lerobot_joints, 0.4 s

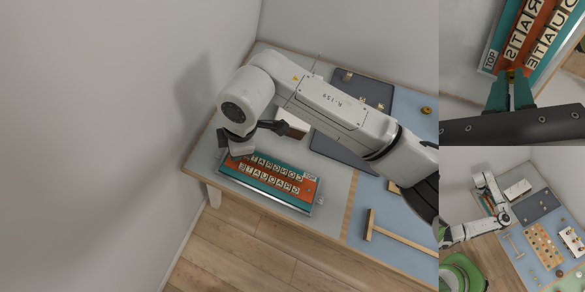R joints 27 58 -86 98 -121 97 137, 723 208 857, 0 0 -100, -93 -36 0, 12. Torso joints 451. Base. Head 11 64. Camera 503 207 1350, 43 8 -90, 19 -98 0
{"j1.pos": 26.8, "j2.pos": 58.1, "j3.pos": -86.1, "j4.pos": 97.9, "j5.pos": -121.3, "j6.pos": 97.4, "j7.pos": 137.1, "grip.pos": 13, "t1.pos": 450.9, "forward.pos": 0.0, "left.pos": 0.0, "turn_left.pos": 0.0, "pan.pos": 10.9, "tilt.pos": 64.3}

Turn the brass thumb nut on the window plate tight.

{"j1.pos": 26.1, "j2.pos": 64.7, "j3.pos": -92.5, "j4.pos": 97.4, "j5.pos": -115.5, "j6.pos": 91.0, "j7.pos": 89.8, "grip.pos": 13, "t1.pos": 451.7, "forward.pos": -0.1, "left.pos": 0.1, "turn_left.pos": 0.0, "pan.pos": 11.1, "tilt.pos": 64.2}
